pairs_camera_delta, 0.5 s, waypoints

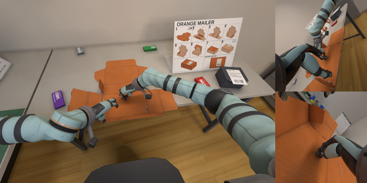R -71 40 688, -19 59 78, -98 -8 -18, 0, tips 11 51 97, 17 32 100, 4 34 100. L -114 88 517, 8 38 92, -57 78 -27, 62, tips 12 -2 104, 18 -77 105, 3 -76 106. Base. Head -8 49. Camera 586, 1 -60 -80

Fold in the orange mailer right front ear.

R: position x=+1 y=+7 z=+8 rotation rx=+0.0 ry=+0.1 rz=-0.1 thumb thumb_x=-1 thumb_y=-10 thumb_z=+7 index index_x=+4 index_y=+8 index_z=+2 middle middle_x=-2 middle_y=+7 middle_z=+3 | L: position x=+35 y=-12 z=+17 rotation rx=-4.9 ry=-11.5 rz=-16.3 grip=+1 thumb thumb_x=+0 thumb_y=+0 thumb_z=+0 index index_x=+0 index_y=+0 index_z=+0 | base forward=+0 left=+0 turn_left=+0.0
